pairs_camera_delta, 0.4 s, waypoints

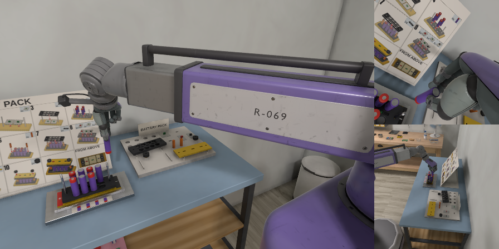R -246 31 675, 0 90 43, -34 -40 85, 10, tips 15 35 121, 23 60 122, 7 61 123, -8 28 64, -17 31 56. Base. Camera 1317, 0 -91 -42

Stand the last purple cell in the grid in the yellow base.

position x=-11 y=+45 z=-44 rotation rx=-0.5 ry=-7.3 rz=-3.4 grip=-10 thumb thumb_x=+1 thumb_y=+13 thumb_z=-5 index index_x=-1 index_y=-6 index_z=-2 middle middle_x=+0 middle_y=-7 middle_z=-3 ring ring_x=+0 ring_y=+0 ring_z=-1 little little_x=+0 little_y=+0 little_z=+1 | base forward=+0 left=+0 turn_left=+0.0
